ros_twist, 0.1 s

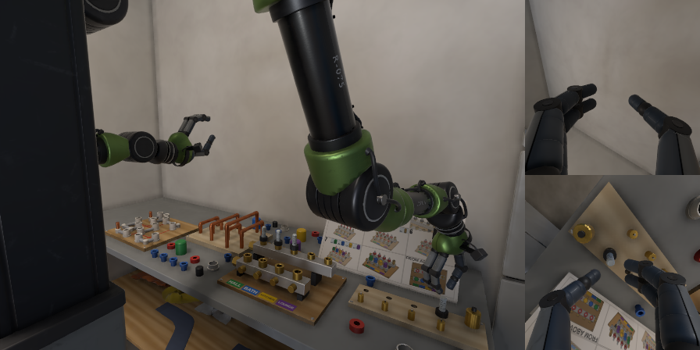R 588 -407 97, -5 4 -100, -78 62 6, 33, tips 0 -25 146, 12 24 147, -12 24 147. L 394 220 479, 88 0 47, 47 0 -88, 44, tips 0 31 145, 12 -30 147, -12 -30 147. Base. Camera -195 -395 481, 81 56 -17, 57 -82 0

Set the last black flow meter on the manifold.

right_twist: {linear: {x: 0.001, y: -0.001, z: -0.005}, angular: {x: 0.01, y: 0.01, z: 0.02}}
right_gripper: {position: 0.033}
right_thumb: {thumb_x: 0.000, thumb_y: 0.000, thumb_z: 0.000}
right_index: {index_x: 0.000, index_y: 0.000, index_z: 0.000}
right_middle: {middle_x: 0.000, middle_y: 0.000, middle_z: 0.000}
left_twist: {linear: {x: 0.000, y: 0.000, z: 0.000}, angular: {x: 0.00, y: 0.00, z: 0.00}}
left_gripper: {position: 0.044}
left_thumb: {thumb_x: 0.000, thumb_y: 0.000, thumb_z: 0.000}
left_index: {index_x: 0.000, index_y: 0.000, index_z: 0.000}
left_middle: {middle_x: 0.000, middle_y: 0.000, middle_z: 0.000}
cmd_vel: {linear: {x: 0.000, y: 0.000}, angular: {z: 0.00}}
